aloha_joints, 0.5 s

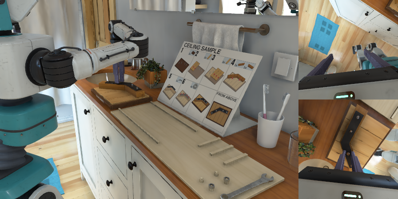R joints 95 23 -85 73 93 -99 156, 546 -126 73, 0 0 -100, -96 27 0, 22. L joints 155 68 -115 121 -51 108 -125, 290 300 223, 0 0 -100, 0 -100 0, 128. Torso joints 346. Base. Camera -497 -796 439, 84 41 -36, 43 -90 -1
[2.699, 1.182, -2.003, 2.116, -0.893, 1.889, -2.181, 1.00, 1.665, 0.393, -1.476, 1.267, 1.616, -1.723, 2.724, 0.17, 0.346, 0.000, 0.000, 0.000]

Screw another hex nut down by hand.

[2.699, 1.182, -2.003, 2.116, -0.893, 1.890, -2.181, 1.00, 1.652, 0.393, -1.454, 1.269, 1.599, -1.735, 2.029, 0.15, 0.346, 0.000, 0.000, 0.000]
